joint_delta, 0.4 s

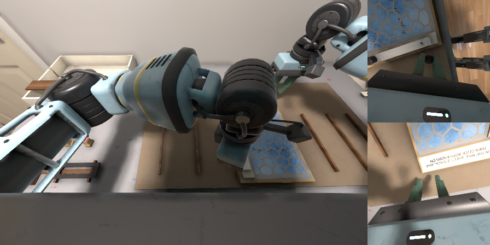R joints 118 52 -78 91 -92 98 -142, 563 -328 68, 1 1 -100, -1 100 1, 32. L joints 112 -3 -77 108 -94 91 -10, 313 -131 66, -12 -23 -97, -87 49 -1, 19. Torso joints 330. Base. Head 0 57. Camera 209 0 397, 54 0 -84, 0 -100 0

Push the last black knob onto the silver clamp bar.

L510436495412493492476481 B500500500
